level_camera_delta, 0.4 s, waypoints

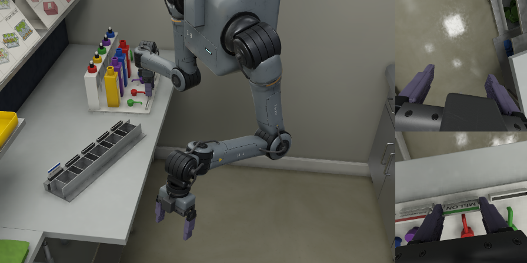R -211 1137 1852, -1 100 0, -8 0 -100, 63. L -59 1018 910, -11 99 -13, -78 0 63, 94. Base. Camera 1183, 1 60 80, 100 -1 0

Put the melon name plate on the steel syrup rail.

R500496500500500500486 L500500500 B500500500
